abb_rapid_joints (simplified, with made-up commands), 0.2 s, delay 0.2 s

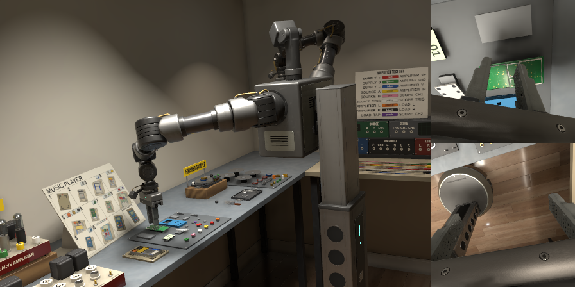R joints 9 135 5 129 -69 43 136, 305 -465 436, 0 0 -100, 0 -100 0, 110. L joints 84 42 -110 87 -67 -3 24, 533 357 52, 0 0 -100, 93 -36 0, 30. Torso joints 792. Base. Camera -643 1603 623, 55 -82 -16, -83 -55 -9
T_ROB_R: MoveAbsJ [8.9,134.9,5.2,128.7,-68.8,42.8,135.5], v10, fine, tool0;
T_ROB_R: g_MoveTo 110.0;
T_ROB_L: MoveAbsJ [84.4,42.0,-109.6,87.1,-66.8,-3.1,24.3], v10, fine, tool0;
T_ROB_L: g_MoveTo 30.3;
Set_torso [791.9];
Set_base [0.0,0.0,0.0];

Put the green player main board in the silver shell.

T_ROB_R: MoveAbsJ [8.9,134.9,5.2,128.7,-68.8,42.9,135.6], v10, fine, tool0;
T_ROB_L: MoveAbsJ [81.3,37.9,-104.9,83.8,-68.8,-4.7,47.0], v100, fine, tool0;
Set_base [0.2,0.0,0.0];
